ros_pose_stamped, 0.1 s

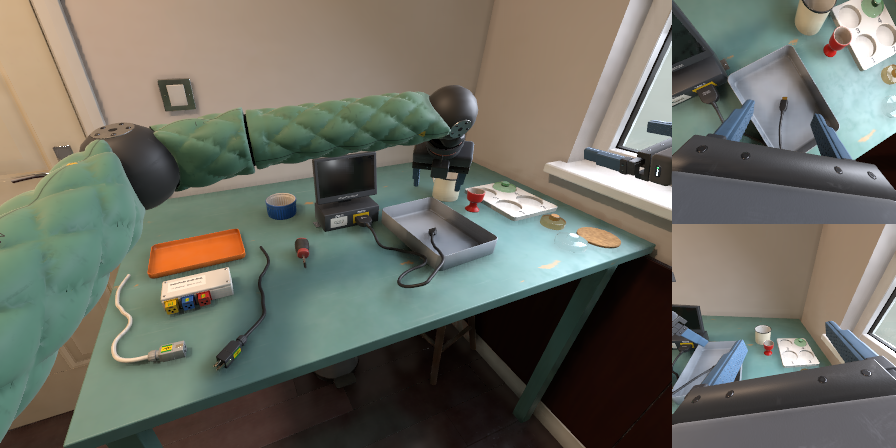R 578 -646 298, 100 -6 -7, -3 -94 35, 110. L 752 -399 169, 46 -27 -85, -51 -86 0, 80. Camera 148 -27 462, 84 -19 -51, -22 -98 0
right_pose: {position: {x: 0.5782, y: -0.6455, z: 0.2977}, orientation: {x: 0.724, y: 0.109, z: 0.667, w: 0.140}}
right_gripper: {position: 0.1100}
left_pose: {position: {x: 0.7516, y: -0.3989, z: 0.1686}, orientation: {x: 0.926, y: -0.256, z: 0.268, w: 0.074}}
left_gripper: {position: 0.0799}

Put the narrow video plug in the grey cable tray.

right_pose: {position: {x: 0.5783, y: -0.6454, z: 0.2977}, orientation: {x: 0.723, y: 0.109, z: 0.667, w: 0.140}}
left_pose: {position: {x: 0.7515, y: -0.3981, z: 0.1718}, orientation: {x: 0.926, y: -0.256, z: 0.266, w: 0.073}}
